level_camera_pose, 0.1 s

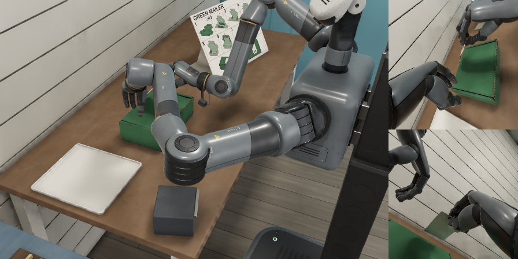R -104 711 1232, -75 56 36, -50 -83 24, 0, tips 17 42 123, 24 53 125, 6 55 124, -13 49 120. L -177 734 1095, -5 100 2, 32 3 -95, 31, tips 17 -23 124, 26 -71 125, 6 -71 124, -15 -71 121. Base. Camera 1682, 0 60 80, 100 -1 0
R474678558425556536450417524000t500500500i500500500m500500500r500500500 L456683524495600502532503405031t500500500i500500500m500500500r500500500 B500500500

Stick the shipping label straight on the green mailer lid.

R474678558425555535450417524000t503515494i499488495m500494497 L455684529494600502518503402031i500500499m500499500
